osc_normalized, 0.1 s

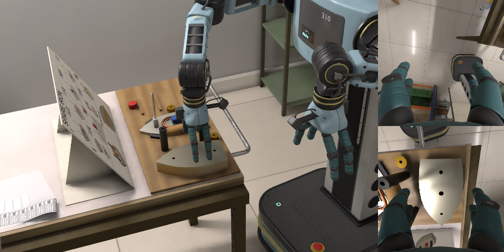R 527 22 88, 0 0 -100, 24 97 0, 112, tips 19 -66 131, 19 66 131, -19 66 131, -19 -66 131. L 412 410 277, 0 0 -100, 0 -100 0, 112, tips 19 66 131, 19 -66 131, -19 -66 131, -19 66 131. Base. Camera 1033 1129 1057, -32 -73 -60, -90 44 -6

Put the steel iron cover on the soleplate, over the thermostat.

[-0.001, 0.001, -0.053, 0.000, 0.000, 0.000, -1.00, 0.000, 0.000, 0.000, 0.000, 0.000, 0.000, 0.000, 0.000, 0.000, 0.000, 0.000, 0.000, 0.000, 0.000, 0.000, 0.000, 0.000, 0.000, -1.00, 0.000, 0.000, 0.000, 0.000, 0.000, 0.000, 0.000, 0.000, 0.000, 0.000, 0.000, 0.000, 0.000, 0.000, 0.000]
